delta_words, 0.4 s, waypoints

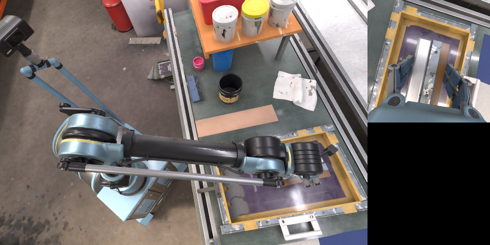R 323 781 136, 37 93 6, 18 -1 -98, 85. Camera 893, -14 90 40, 99 15 0

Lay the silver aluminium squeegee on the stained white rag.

R right 2 up 1 away 12 close 15
